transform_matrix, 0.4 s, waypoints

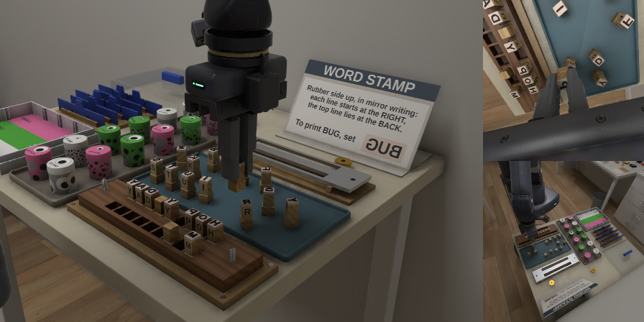R 332 -277 86, 0 1 -100, 92 -40 0, 12. Base. Camera -165 -457 333, 86 30 -41, 34 -94 1
matrix: 0.400 0.916 0.002 0.332 0.916 -0.400 0.007 -0.277 0.008 -0.001 -1.000 0.086; gripper: 0.012
base: 0.000 0.000 0.000

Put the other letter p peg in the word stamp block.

matrix: 0.388 0.922 -0.002 0.293 0.922 -0.388 0.003 -0.228 0.002 -0.003 -1.000 0.082; gripper: 0.009
